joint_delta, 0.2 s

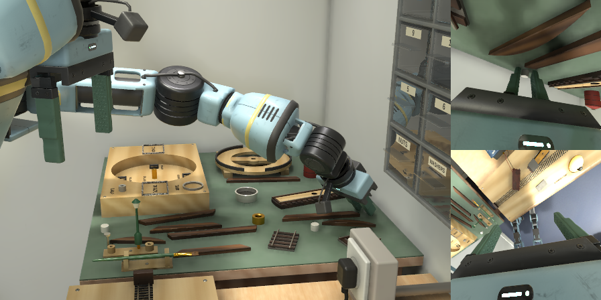R joints 136 24 -66 102 -68 115 -94, 421 -95 1119, 0 0 -100, 0 -100 0, 110. L joints 116 30 -111 42 61 -58 81, 752 484 816, 40 53 -75, -79 61 0, 22. Torso joints 360. Base. Camera 756 -687 1316, -24 92 -31, 97 25 0

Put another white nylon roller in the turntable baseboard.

L501501500503499499501490 B500500500
